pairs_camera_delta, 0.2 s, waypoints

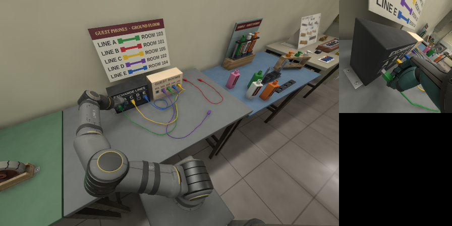R -272 -27 701, -11 49 86, 71 -57 42, 8, tips 14 27 105, 18 50 105, 4 44 107. Base. Camera 579, 0 -66 -75

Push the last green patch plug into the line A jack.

position x=+1 y=+2 z=-1 rotation rx=+0.1 ry=+0.0 rz=+0.1 grip=-8 thumb thumb_x=+2 thumb_y=+21 thumb_z=-8 index index_x=-1 index_y=-10 index_z=-4 middle middle_x=+0 middle_y=-10 middle_z=-6
